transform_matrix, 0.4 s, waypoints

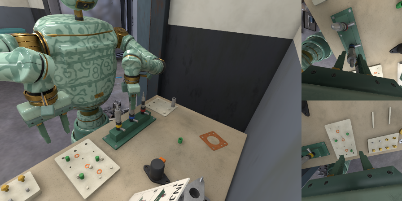R 428 -320 207, 0 0 -100, 1 -100 0, 45. L 419 8 154, -1 -1 -100, 84 -54 0, 36. Base. Camera 843 -406 543, -52 68 -52, 77 63 6
right matrix: 1.000 0.006 -0.002 0.428 0.006 -1.000 0.000 -0.320 -0.002 0.000 -1.000 0.207; gripper: 0.045
left matrix: 0.537 0.843 -0.007 0.419 0.843 -0.537 -0.008 0.008 -0.010 -0.001 -1.000 0.154; gripper: 0.036
base: 0.000 0.000 0.000

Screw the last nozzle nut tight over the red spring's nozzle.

right matrix: 1.000 0.006 -0.003 0.428 0.006 -1.000 -0.001 -0.320 -0.003 0.001 -1.000 0.207
left matrix: -0.287 0.958 0.000 0.421 0.958 0.287 -0.001 0.015 -0.001 -0.001 -1.000 0.220
